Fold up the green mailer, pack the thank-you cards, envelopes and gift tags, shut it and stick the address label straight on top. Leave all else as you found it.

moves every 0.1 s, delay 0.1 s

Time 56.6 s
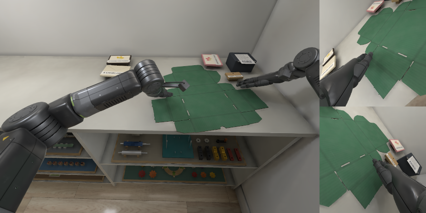C545 R611604372507599487452514586030t555604575i527644597m505653601r482645597l460619590e611564283 L500604354497599486481486403030t555396574i527357597m505346602r483355597l461379588e424567304 E500536

R500512499 L500512499
R500514499 L499514499
R499510499 L499511499
R498505499
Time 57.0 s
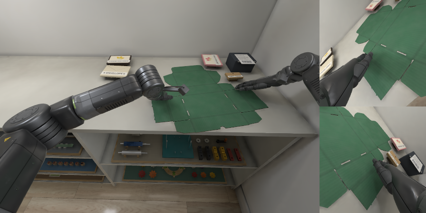C545 R612608372507599487452515586030t555604575i527644597m505653601r482645597l460619590e610565283 L500608354497599486481486403030t555396574i527357597m505346602r483355597l461379588e424568304 E500536

L499502499
Rm500499502
hold
Lm500499499
R497499497 L497499499
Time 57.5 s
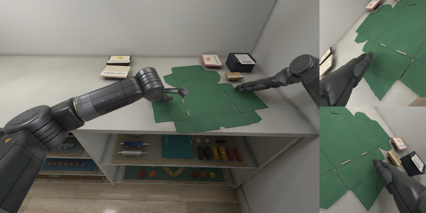C545 R611609372506599487452514586030t555604575i527644597m505654602r482645597l460619590e610566283 L500609354497599486481486403030t555396574i527357597m505346601r483355597l461379588e424569304 E500536

R494500495 L492500497m499501501
R490500492500501499500 L488500496500501500500m500500499
R488500491m500499501 L485501495m499500500
R483500488500502500500m501499501 L480501493500502500500m500501501
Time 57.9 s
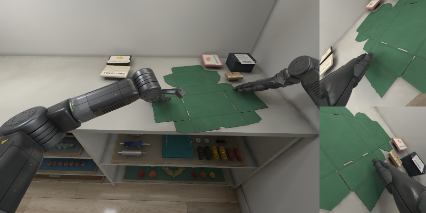C545 R609610370507599488452514587030t555604575i527644597m503654601r482645597l460619590e612567281 L497610353497599487480486403030t555396574i527357597m505345600r483355597l461379587e422569303 E500536

R477500484499502500500 L473501491500502500500m500502502
R472499480499502500500m502498502 L468501490499503500500m500503503
R470499479499502500500 L466502489499503500500
R469500478499502500500m503498503 L465501489499503500500m499503503
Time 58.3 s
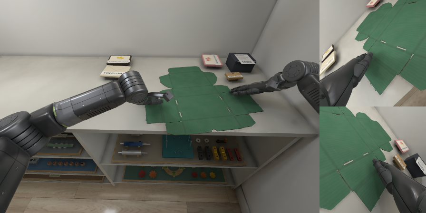C545 R601610365506599488455514588030t555604575i527644597m503654601r482645597l460619590e616570275 L487610350497599487477487404031t555396574i527357597m505345600r483355597l461379587e413570300 E500536

R469500479499502500500l500503497 L465501488499503500500m498503504
R469500479499502500500m503497503 L465501489499503500500
R469500479499502500500m503499501 L465501489499503500500m498504504
R469500478499503500500m503499501l500502497 L465501489499502500500m498505505
